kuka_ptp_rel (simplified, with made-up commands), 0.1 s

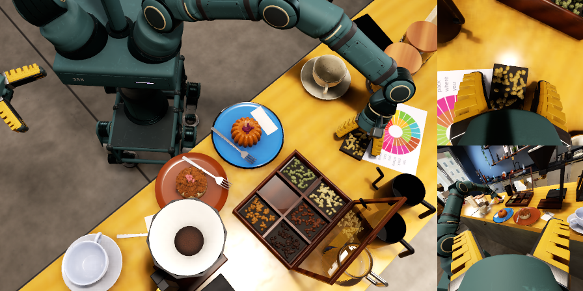R joints -25 4 -26 126 72 65 66, 435 -49 269, 16 97 -19, 96 -20 -21, 87. L joints 59 37 -12 62 30 68 73, 391 720 26, 42 -22 -88, -47 -88 0, 73. Torso joints 184. Camera 798 357 1002, -36 -1 -93, -6 100 1

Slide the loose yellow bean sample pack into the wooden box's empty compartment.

L: PTP_REL {A1 -0.01, A2 0.07, A3 0.01, A4 -0.09, A5 0.01, A6 0.03, A7 0.03}
L: GRIP(52.8)
